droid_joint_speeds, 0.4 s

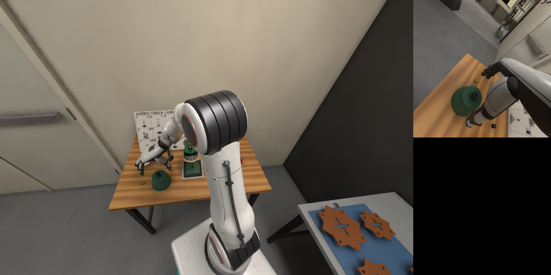R joints -2 15 119 41 50 -120, 542 145 128, 1 0 -100, 38 93 0, 136, tips 21 -13 175, 34 146 177, 9 148 178, -14 57 94, -30 56 85. Torso joints 485. Camera 14 116 797, 64 -36 -68, -49 -87 0

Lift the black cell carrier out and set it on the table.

[0.05, -0.28, -0.12, -0.41, 0.34, 0.30, 0.25, 0.001, 0.019, 0.000, 0.000, -0.025, 0.000, 0.000, -0.041, 0.000, 0.000, 0.000, 0.000, 0.000, 0.000, 0.000, 0.000]
